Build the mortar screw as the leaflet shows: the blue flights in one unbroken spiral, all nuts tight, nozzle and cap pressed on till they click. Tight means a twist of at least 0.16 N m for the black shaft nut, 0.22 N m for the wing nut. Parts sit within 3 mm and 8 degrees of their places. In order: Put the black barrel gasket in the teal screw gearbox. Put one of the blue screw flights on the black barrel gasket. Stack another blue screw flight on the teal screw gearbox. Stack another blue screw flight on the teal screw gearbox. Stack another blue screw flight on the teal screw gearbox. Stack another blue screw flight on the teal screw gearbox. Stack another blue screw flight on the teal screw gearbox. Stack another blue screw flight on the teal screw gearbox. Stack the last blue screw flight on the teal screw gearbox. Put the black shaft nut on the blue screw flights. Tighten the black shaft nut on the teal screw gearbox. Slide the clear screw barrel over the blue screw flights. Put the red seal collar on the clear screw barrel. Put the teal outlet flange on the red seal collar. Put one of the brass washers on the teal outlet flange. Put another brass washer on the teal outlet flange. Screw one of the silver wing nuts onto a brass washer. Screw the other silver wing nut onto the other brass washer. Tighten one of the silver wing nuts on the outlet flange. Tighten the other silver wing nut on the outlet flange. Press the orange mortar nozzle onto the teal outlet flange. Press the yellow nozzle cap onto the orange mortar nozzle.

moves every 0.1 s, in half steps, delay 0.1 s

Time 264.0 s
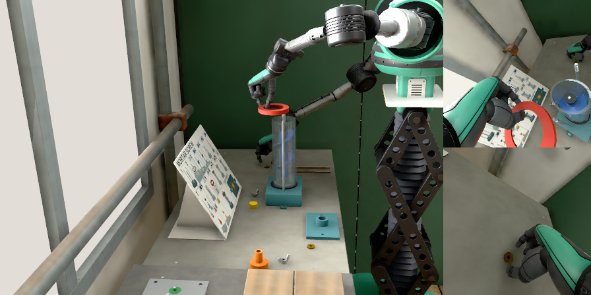C518 R537688767498600500412498547026t515518624i515575625m506543574r490540566l479539559e636601761 L534603672500600499575499434003t515466624i516440625m506455563r490457556l478458550e579531576

L544502603501496498500e451494581
L519496590502488500500e458494584
L504506563500488500500
L500520535500492500500
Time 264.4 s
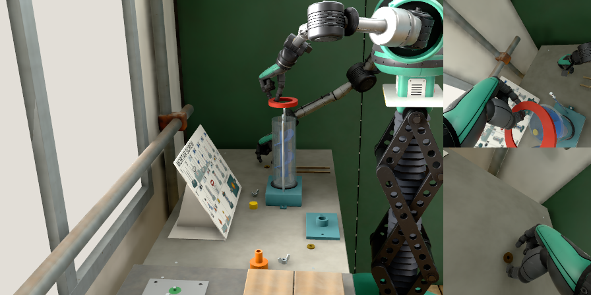C518 R537688767498600500412498547026t515518624i515575625m506543574r490540566l479539559e636602761 L542604693501600499578499437003t515466624i516440625m506455563r490457556l478458550e568530596

L499518513
hold
Lt502489497
hold
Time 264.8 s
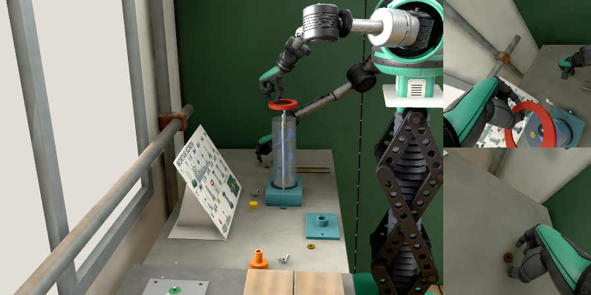C518 R537688767498600500412498547026t515518624i515575625m506543574r490540566l479539559e636601761 L542606694501600500579499439003t515466624i516440625m506455563r490457556l478458550e567531598

L502502500500500502500
L508512498507498511500
L513522495513498522500
L515530492513500522500
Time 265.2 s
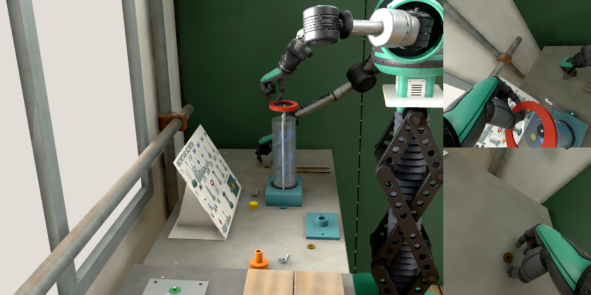C518 R537688767498600500412498547026t515518624i515575625m506543574r490540566l479539559e636601761 L543609694493600504579508439004t516466624i516440625m506455563r490457556l478458550e568534596

L510534491512500516500
L507534496
L502528500503500503500e499516504
L499518502
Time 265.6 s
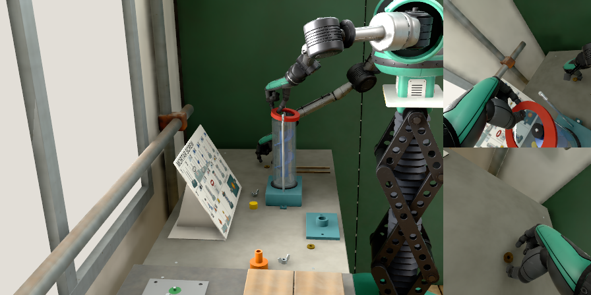C518 R537688767498600500412498547026t515518624i515575625m506543574r490540566l479539559e636601761 L544614693486599509578517440004t516466624i516440625m506455563r490457556l478458550e568540594

L495508503
L495506505500500498500
L493502506
L493502506497500497500
